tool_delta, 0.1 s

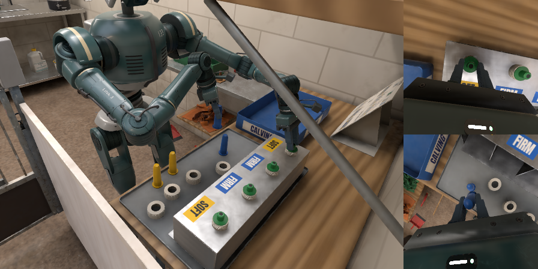R 85 491 823, 38 93 1, 2 0 -100, 22. L 344 535 710, 26 94 -23, -69 1 -73, 30. Base. Camera 690, 3 58 81, 100 -5 0

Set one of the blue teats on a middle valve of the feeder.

R513542478496500510499 L496500492500500500500 B500500500
